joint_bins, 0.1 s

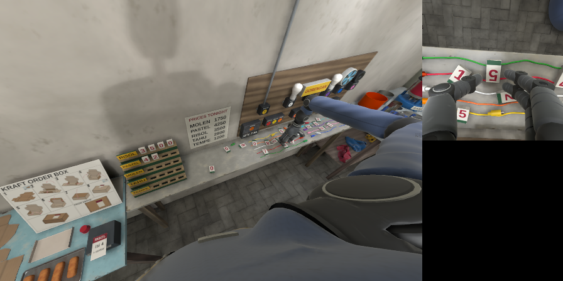R joints 34 75 -51 73 -71 -7 -9, 588 -837 43, 0 0 -100, -2 100 0, 43, tips 0 -33 177, 15 32 178, -15 32 178. Torso joints 853. Base. Head -21 49. Camera 128 -39 885, 61 -23 -76, -36 -93 -1

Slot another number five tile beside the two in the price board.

127 127 128 127 129 128 128 71 128 128 128 128 128 128 128 128 128 128 128 128 128 128 128
